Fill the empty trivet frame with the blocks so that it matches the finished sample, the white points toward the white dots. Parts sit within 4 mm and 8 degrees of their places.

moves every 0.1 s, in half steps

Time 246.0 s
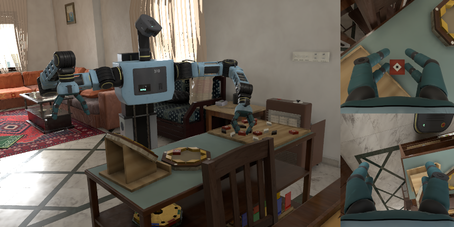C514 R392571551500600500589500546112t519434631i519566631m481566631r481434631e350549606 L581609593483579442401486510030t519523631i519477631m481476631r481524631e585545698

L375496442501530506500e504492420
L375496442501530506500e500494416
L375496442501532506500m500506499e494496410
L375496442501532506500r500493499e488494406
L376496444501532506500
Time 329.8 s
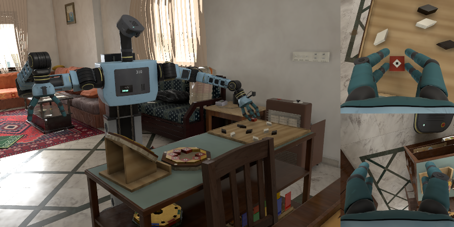C514 R368571547500600500589500546112t519434631i519566631m481566631r481434631e327548602 L618616680544580459432500426030t519523631i519477631m481475632r481524631e530557742

L482480475502490499500
L461476450502486499500
L441478426503482496500m500504499r500497499e505494497
L424484405505478497500e515500490
L415488396505478497500e530502479
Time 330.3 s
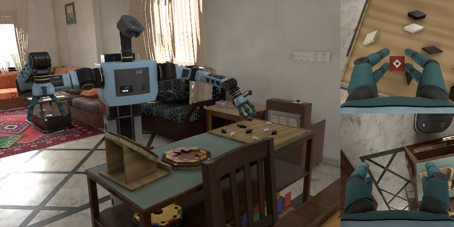C514 R368571547500600500589500546112t519434631i519566631m481566631r481434631e327549601 L609612668550580467441503419030t519523631i519477631m481476631r481524631e531556742

L413490391503478496500e544498468
L411492392503480496500m500504499r500496499e559496452
L411492392503482496500e573488434
L410494394505484497500e583480414
L410496394505484497500m500505499e589470394
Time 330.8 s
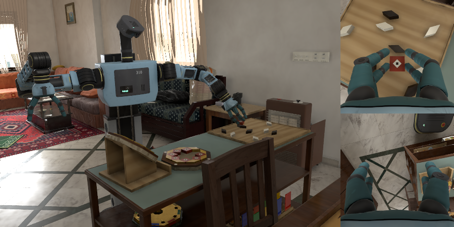C514 R368571547500600500589500546112t519434631i519566631m481566631r481434631e327549601 L592610647556580477453507412030t519523631i519477631m481476631r481524631e545554731

L410496394505484497500
L409494393504486498500r500495499
L407494393504486498500
L408496395506486499500
L408496395506486499500
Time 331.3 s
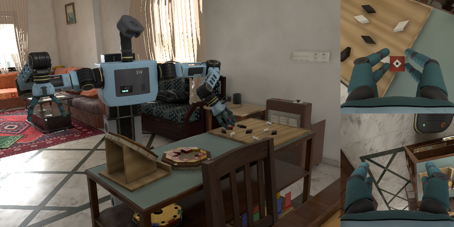C514 R368571546500600500589500546112t519434631i519566631m481566631r481434631e327549601 L572610623560579486464512408030t519523631i519477631m481476631r481524631e561544697

L408496395506488499500m500505499e497464317
L407494393504488500500
L407494393504488498500
L407494393504488500500r500494499
L407496393504488500500m500506498
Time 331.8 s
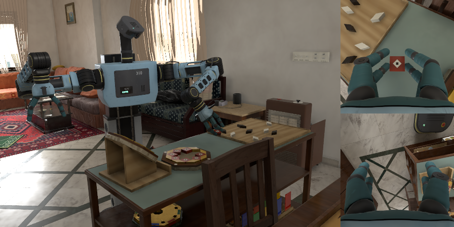C514 R368571546500600500589500546112t519434631i519566631m481566631r481434631e327549601 L551609598562578498475517405030t519523631i519477631m481476631r481524631e556539659

L407498393504488500500
L410500394504488500500
L410502394504488500500
L414508399504486498500m500506499
L422514406502486499500
